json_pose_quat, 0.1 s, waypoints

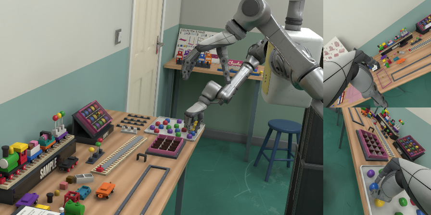R 406 -353 29, 0 0 -100, 78 63 0, 9, tips 16 33 134, 17 68 135, 7 47 79, -11 43 70. L 349 540 506, 0 0 -100, -100 0 0, 104, tips 9 10 133, 25 -112 135, 6 -113 135, -11 -113 131. Base. Camera 324 1904 802, 11 -95 -28, -99 -13 8
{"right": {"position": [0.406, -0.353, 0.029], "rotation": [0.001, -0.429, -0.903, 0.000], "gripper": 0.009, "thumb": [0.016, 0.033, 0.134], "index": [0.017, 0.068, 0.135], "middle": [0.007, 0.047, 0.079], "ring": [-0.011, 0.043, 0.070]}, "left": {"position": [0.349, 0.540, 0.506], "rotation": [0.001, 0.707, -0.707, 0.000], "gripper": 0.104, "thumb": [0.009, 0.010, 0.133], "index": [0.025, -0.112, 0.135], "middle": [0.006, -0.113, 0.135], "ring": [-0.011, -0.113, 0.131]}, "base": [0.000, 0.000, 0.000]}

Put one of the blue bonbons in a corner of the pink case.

{"right": {"position": [0.407, -0.353, 0.038], "rotation": [-0.001, -0.431, -0.902, -0.002], "gripper": 0.000, "thumb": [0.016, 0.040, 0.132], "index": [0.018, 0.061, 0.134], "middle": [0.007, 0.047, 0.076], "ring": [-0.011, 0.043, 0.069]}, "left": {"position": [0.349, 0.541, 0.505]}, "base": [0.000, 0.001, 0.001]}
